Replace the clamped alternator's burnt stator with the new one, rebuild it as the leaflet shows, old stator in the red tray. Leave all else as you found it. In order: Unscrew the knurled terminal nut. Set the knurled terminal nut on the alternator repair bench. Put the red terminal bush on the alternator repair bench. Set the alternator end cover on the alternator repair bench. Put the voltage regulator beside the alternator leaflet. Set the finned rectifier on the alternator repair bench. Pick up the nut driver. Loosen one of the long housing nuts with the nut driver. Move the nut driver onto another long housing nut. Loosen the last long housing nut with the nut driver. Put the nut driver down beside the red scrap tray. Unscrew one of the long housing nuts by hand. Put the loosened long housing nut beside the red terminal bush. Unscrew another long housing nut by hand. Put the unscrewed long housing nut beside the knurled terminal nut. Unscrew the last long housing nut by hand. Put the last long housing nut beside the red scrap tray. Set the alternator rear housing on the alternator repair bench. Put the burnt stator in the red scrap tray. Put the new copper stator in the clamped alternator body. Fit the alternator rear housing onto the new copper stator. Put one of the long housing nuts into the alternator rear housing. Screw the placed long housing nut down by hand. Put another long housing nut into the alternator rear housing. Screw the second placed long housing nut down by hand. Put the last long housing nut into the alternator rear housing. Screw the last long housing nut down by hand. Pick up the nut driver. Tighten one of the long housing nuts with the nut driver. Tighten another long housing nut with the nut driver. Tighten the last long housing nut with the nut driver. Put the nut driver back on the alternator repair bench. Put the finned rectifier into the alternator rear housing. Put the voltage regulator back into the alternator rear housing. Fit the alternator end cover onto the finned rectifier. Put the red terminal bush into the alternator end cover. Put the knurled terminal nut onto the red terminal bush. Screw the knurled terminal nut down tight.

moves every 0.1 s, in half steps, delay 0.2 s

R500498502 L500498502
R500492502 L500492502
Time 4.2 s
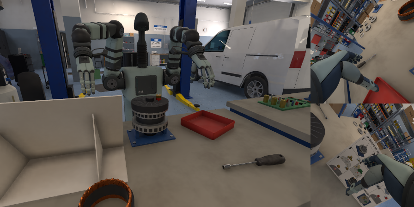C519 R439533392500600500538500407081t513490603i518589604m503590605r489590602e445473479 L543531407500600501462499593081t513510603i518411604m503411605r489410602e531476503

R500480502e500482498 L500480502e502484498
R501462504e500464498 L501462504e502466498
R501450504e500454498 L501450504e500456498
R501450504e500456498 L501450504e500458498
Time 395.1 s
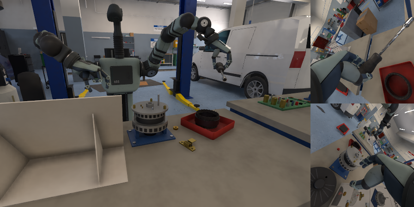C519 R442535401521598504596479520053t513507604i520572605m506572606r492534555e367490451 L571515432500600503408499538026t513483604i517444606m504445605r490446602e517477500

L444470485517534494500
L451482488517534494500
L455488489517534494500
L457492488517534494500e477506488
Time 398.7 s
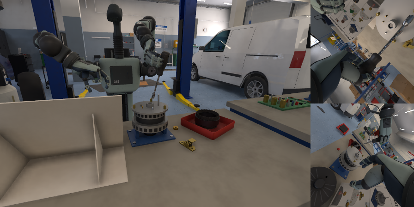C519 R442535401521598504596479520053t513507604i520572605m506572606r492534555e367490451 L506512412579545460556472578026t513483604i516444605m503445605r490446602e488461518

L492500502497508496500
hold
hold
hold
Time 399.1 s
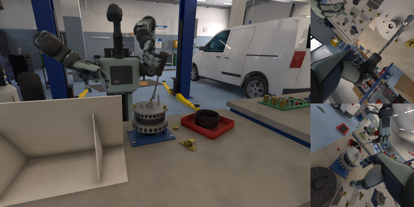C519 R442535401521598504596479520053t513507604i520572605m506572606r492534555e367490451 L504512412579543455559471576026t513483604i516444605m503445605r490446602e488461519

hold
hold
L505498505
hold
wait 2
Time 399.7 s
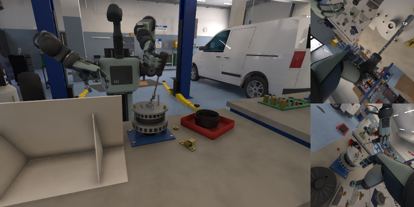C519 R442535401521598504596479520053t513507604i520572605m506572606r492534555e367490451 L505513412578543455559471576026t513483604i516444605m503445605r490446602e488461519

L500502502504502501500
L498506500508502500500
hold
L500502502
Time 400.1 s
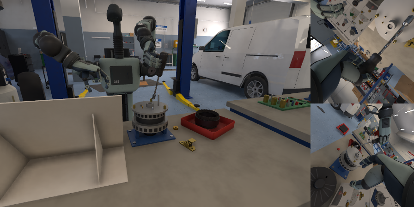C519 R442535401521598504596479520053t513507604i520572605m506572606r492534555e367490451 L505513412578544455560470574026t513483604i516444605m503445605r490446602e489461519

Lt499466487i501521492
hold
L501500504500500502500
L499504504503500504500
